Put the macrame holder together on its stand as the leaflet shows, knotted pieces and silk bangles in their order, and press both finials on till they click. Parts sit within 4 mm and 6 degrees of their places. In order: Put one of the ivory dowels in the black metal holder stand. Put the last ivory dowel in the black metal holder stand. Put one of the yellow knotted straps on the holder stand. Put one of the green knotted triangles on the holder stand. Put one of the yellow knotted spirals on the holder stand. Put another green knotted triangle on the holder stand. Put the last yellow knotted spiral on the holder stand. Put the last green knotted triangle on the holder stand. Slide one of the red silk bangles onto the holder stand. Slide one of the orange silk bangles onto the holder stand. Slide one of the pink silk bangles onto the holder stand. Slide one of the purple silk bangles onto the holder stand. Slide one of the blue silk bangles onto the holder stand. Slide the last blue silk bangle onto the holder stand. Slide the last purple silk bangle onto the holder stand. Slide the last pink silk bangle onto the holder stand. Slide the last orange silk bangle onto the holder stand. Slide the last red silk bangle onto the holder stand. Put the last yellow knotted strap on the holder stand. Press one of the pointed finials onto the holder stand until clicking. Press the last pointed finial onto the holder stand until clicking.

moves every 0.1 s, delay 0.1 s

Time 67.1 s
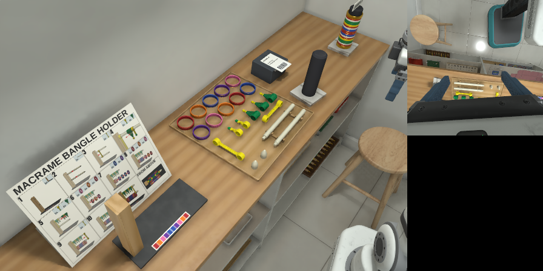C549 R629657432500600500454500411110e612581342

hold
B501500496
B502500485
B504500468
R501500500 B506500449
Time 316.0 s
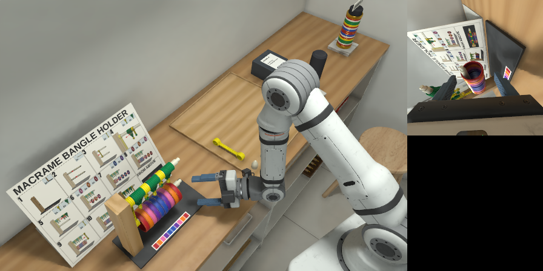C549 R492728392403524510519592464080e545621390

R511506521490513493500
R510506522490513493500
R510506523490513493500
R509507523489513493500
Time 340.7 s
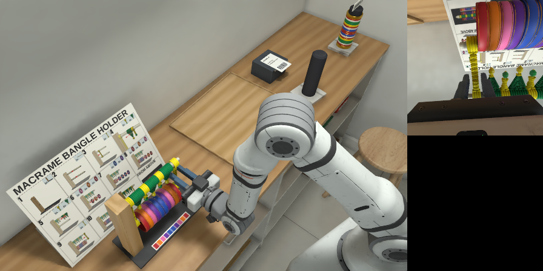C549 R476705395425502566434500425019e534612353

hold
hold
R504507497
R509513492
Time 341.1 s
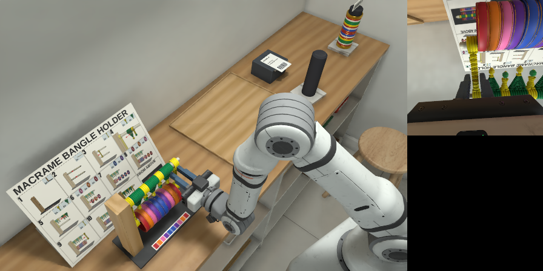C549 R476705395425502566434500425019e534612353

R521511482500500499500
R531504475500500498500
R524500480498499493500
R508500491496497487500
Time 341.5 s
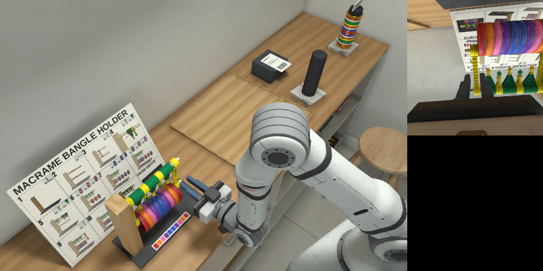C549 R486709387425505566434501425019e532614350

R499500500494496484500
R501500502494496483500
R502501502495495483500
R504502504495495483500
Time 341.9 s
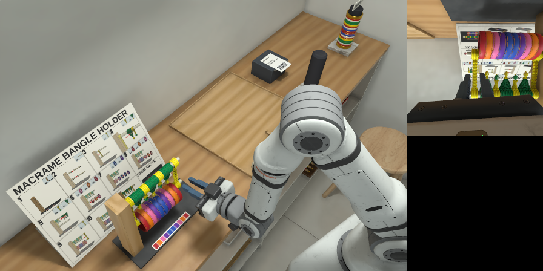C549 R486709387425527560440509421019e543603349

R507503507495494483500
R509504509495494483500
R510506512496493484500
R509507513496493484500
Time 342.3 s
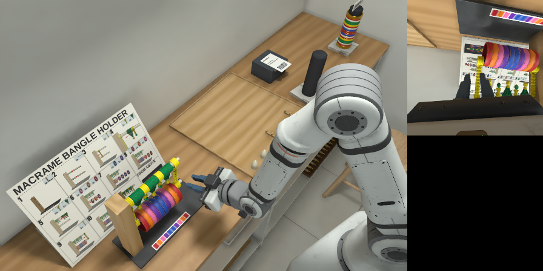C549 R489711390429548551450517415019e556594351

R510508514496493484500
R512509514496492484500
R514509515496492484500
R515509516497493484500
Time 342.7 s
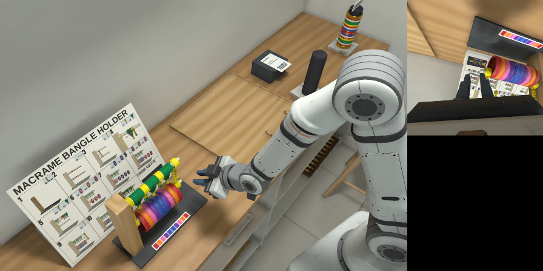C549 R494715395437566540465522409019e564591355

R516508516498493484500
R517509516498492484500
R518508517498492484500
R519508517498493483500
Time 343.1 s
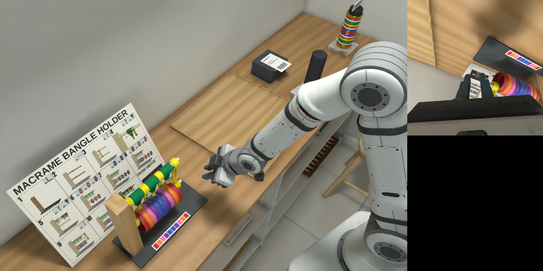C549 R501718402450581531481525405019e569590359

R519508516499493483500
R520508516499493483519
R521507517499494484500
R522506519500494484500
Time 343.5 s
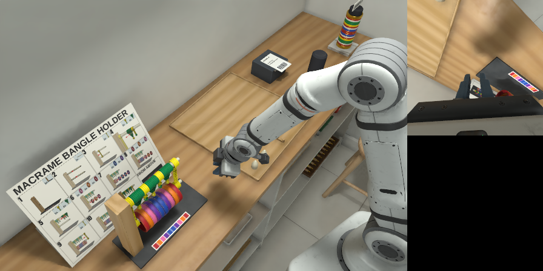C549 R509722409468591525497525403019e570590363

R522506518501493483500
R521506517501493483500
R521506516501494483500
R522506517502494483500
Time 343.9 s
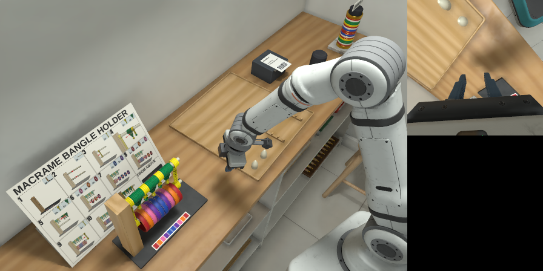C549 R517724415486596523511525404038e568592367

R522506517502494483500
R522505517502494483500
R522505516502494483500
R522506516502493483500
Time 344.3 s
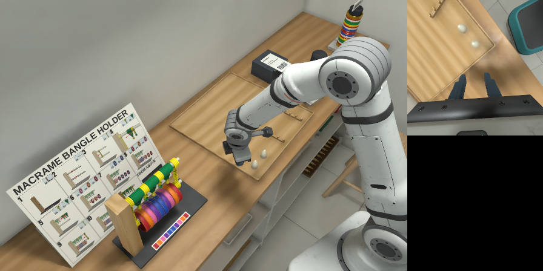C549 R528727423510596525527522406038e565596371

R522507515502493483500
R521506516503494484500
R521506516503494484500
R521507515502494483500
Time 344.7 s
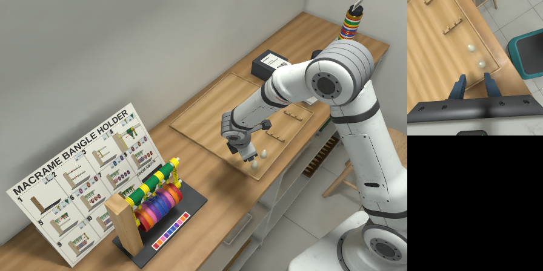C549 R537730430530591530541516410038e561600376

R520507515502493483500
R520508514503493483500
R519509514503493484500
R516510513502494485500
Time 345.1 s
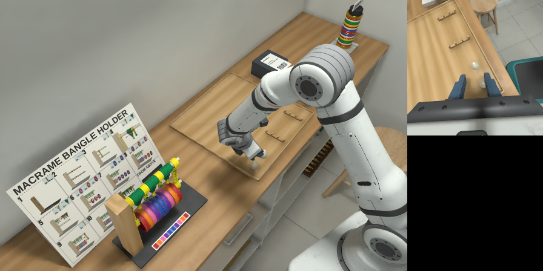C549 R545733436548580536552507415038e556606381

R512509510502495488500
R508507506502496491500
R504503503
hold
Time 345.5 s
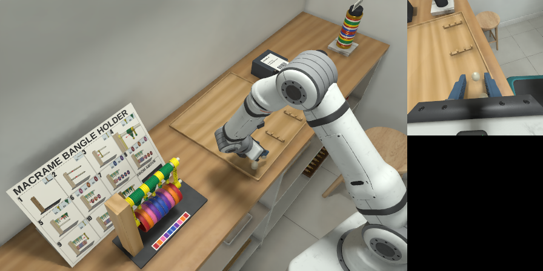C549 R550736439557571541559500419038e551613386

hold
hold
R502505501
R505510502
R507517504
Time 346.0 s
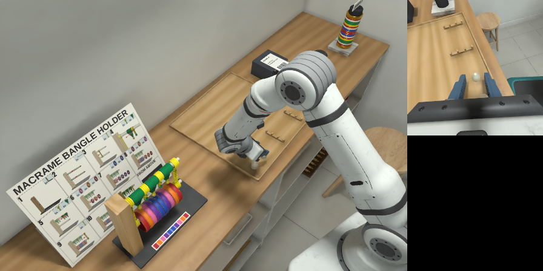C549 R550737440557571542559500419038e550613386

R507521505500500499500
R507521505
R506518505
R505511503
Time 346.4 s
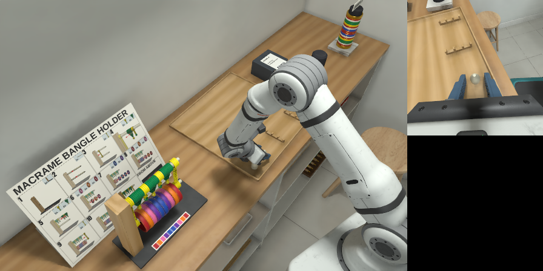C549 R553745442558570541558500419038e548619391

R503507501
hold
hold
hold
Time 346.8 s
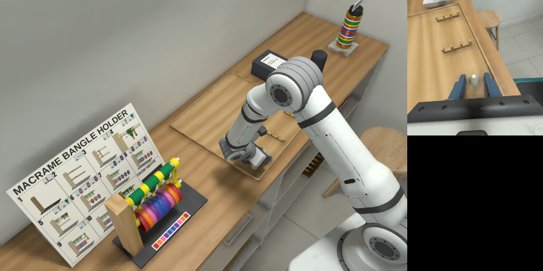C549 R555749443558570541558500419038e547622393

R500500500500500500462
hold
hold
hold
hold
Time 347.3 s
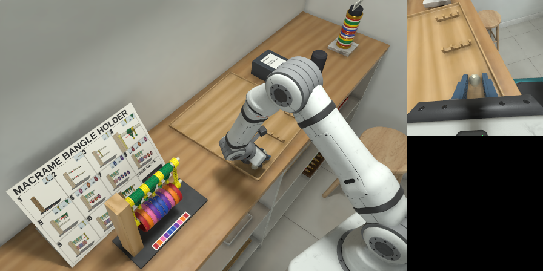C549 R554749443558570541558500419024e547622393

hold
R500497500
R500493500
R500488500
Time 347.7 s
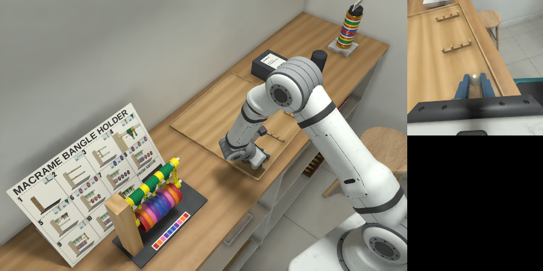C549 R554748443558570541558500419022e548622393

R500483500
R500482500
R500485500
R501491500
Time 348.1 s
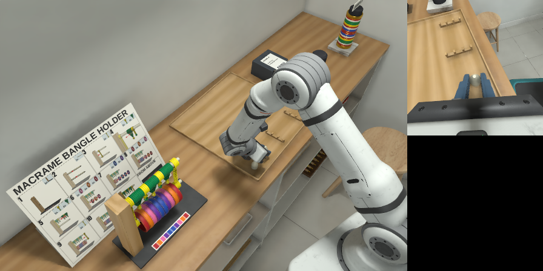C549 R554742443558571541559500419022e550617390

R500496500
hold
hold
R498497500500499503500
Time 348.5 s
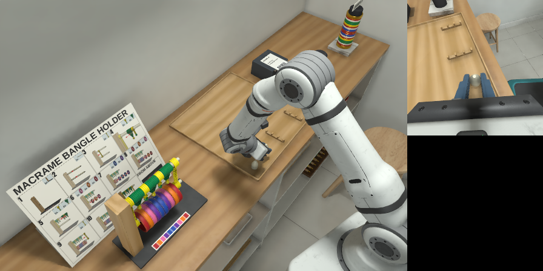C549 R554740443558570541558500419022e551615389

R494494500499498506500
R489491500499496510500
R485489499499494514500
R482488498499493516500
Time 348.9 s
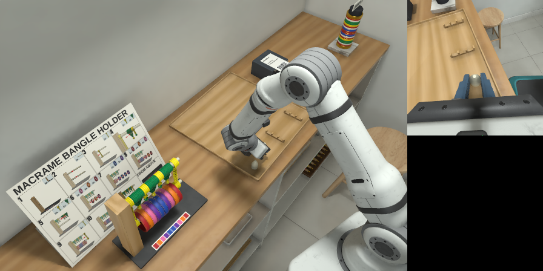C549 R552738443551575542561504421022e554612387

R480489497499493516500
R479492495498493516500
R478495493497493516500
R477497490496492516500
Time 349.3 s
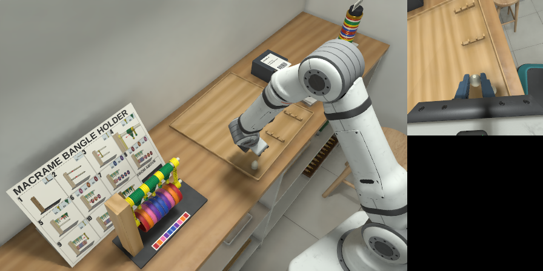C549 R545734442531584545566516426022e561603382

R475498488496493516500
R475500486495493516500
R474501485494493516500
R474501484494493516500
